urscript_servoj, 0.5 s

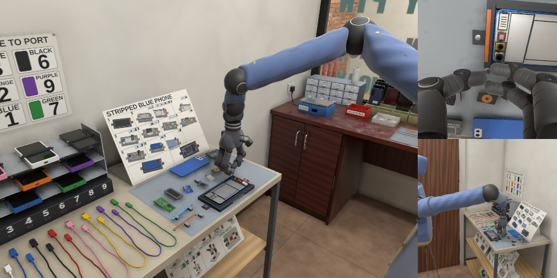R joints 112 29 -119 101 -69 15 63, 787 -148 36, 0 0 -100, -11 99 0, 0, tips 0 -12 159, 15 13 161, -15 7 158. Torso joints 570. Base. Camera 84 557 636, 69 -58 -42, -65 -76 -1
servoj([1.9605, 0.5116, -2.0775, 1.7593, -1.2055, 0.2656, 1.1006])
rq_move(255)
set_thumb([0.000, -0.012, 0.159])
set_index([0.015, 0.013, 0.161])
set_middle([-0.015, 0.007, 0.158])
set_torso([0.570])
set_base([0.000, 0.000, 0.0000])

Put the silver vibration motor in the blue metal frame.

servoj([1.9381, 0.3771, -2.0128, 1.8061, -1.1998, 0.2566, 1.2909])
set_thumb([0.000, -0.008, 0.156])
set_index([0.015, 0.007, 0.158])
set_base([0.000, 0.000, -0.0001])
